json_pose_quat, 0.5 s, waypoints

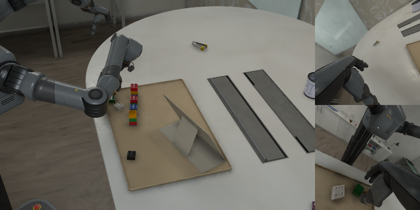R 465 -271 1133, 0 0 -100, -68 73 0, 41, tips 17 18 123, 26 76 125, 6 75 125, -13 40 67. L 601 -83 1312, 0 0 -100, -100 0 0, 96, tips 17 13 122, 29 -106 123, 6 -107 125, -18 -107 121. Camera -498 -1458 2225, 57 54 -62, 68 -73 0
{"right": {"position": [0.465, -0.271, 1.133], "rotation": [0.000, 0.368, -0.930, 0.002], "gripper": 0.041, "thumb": [0.017, 0.018, 0.123], "index": [0.026, 0.076, 0.125], "middle": [0.006, 0.075, 0.125], "ring": [-0.013, 0.040, 0.067]}, "left": {"position": [0.601, -0.083, 1.312], "rotation": [0.000, 0.707, -0.707, 0.000], "gripper": 0.096, "thumb": [0.017, 0.013, 0.122], "index": [0.029, -0.106, 0.123], "middle": [0.006, -0.107, 0.125], "ring": [-0.018, -0.107, 0.121]}}

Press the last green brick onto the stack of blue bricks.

{"right": {"position": [0.465, -0.271, 1.127], "rotation": [0.001, 0.366, -0.931, 0.002], "index": [0.026, 0.075, 0.125], "middle": [0.006, 0.076, 0.125], "ring": [-0.013, 0.040, 0.066]}, "left": {"rotation": [0.000, 0.707, -0.708, 0.000]}}
